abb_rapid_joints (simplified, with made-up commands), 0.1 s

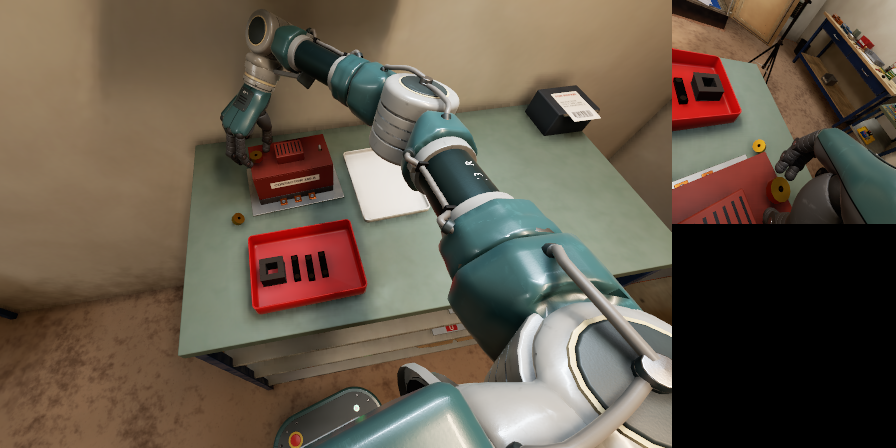R joints 77 19 -74 41 111 -91 -94, 632 -74 122, 0 1 -100, -43 90 1, 37, tips 15 21 124, 23 73 125, 7 73 125, -10 40 66, -21 39 60. Torso joints 777. Base. Head -24 57. Camera 119 -31 605, 49 -22 -84, -41 -91 0
MoveAbsJ [77.4,19.0,-74.2,41.3,110.8,-91.4,-94.5], v10, fine, tool0;
g_MoveTo 37.3;
Set_thumb [15.2,20.8,124.3];
Set_index [23.2,73.4,125.2];
Set_middle [6.7,72.7,124.8];
Set_ring [-9.7,40.5,66.0];
Set_little [-21.1,38.9,59.6];
Set_torso [777.3];
Set_base [0.0,0.0,0.0];
Set_head [-24.2,57.3];

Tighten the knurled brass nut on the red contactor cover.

MoveAbsJ [77.4,19.0,-74.1,41.7,110.8,-91.3,-94.2], v20, fine, tool0;
g_MoveTo 20.0;
Set_thumb [15.2,30.9,124.3];
Set_index [23.7,63.2,125.2];
Set_middle [6.7,62.5,124.8];
Set_ring [-9.7,40.6,66.1];
Set_little [-21.0,38.8,59.5];
